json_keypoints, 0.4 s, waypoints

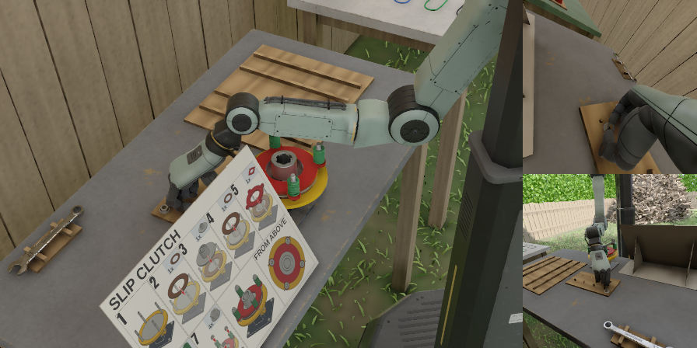R 137 638 7, 0 2 -100, -7 100 2, 6, tips 23 37 129, 24 72 131, 8 52 85, -13 49 75. Base. Camera -979 540 1149, 72 -3 -69, -11 -99 -6
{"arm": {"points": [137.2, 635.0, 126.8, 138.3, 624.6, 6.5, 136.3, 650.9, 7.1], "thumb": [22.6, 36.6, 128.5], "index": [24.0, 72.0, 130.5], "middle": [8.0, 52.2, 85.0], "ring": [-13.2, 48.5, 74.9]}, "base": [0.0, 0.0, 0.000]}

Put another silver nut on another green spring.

{"arm": {"points": [137.1, 635.3, 140.3, 138.1, 628.0, 20.1, 136.6, 648.0, 20.5], "thumb": [22.6, 39.6, 127.6], "index": [24.2, 68.6, 128.9], "middle": [8.0, 52.7, 79.2], "ring": [-13.2, 49.0, 71.0]}}
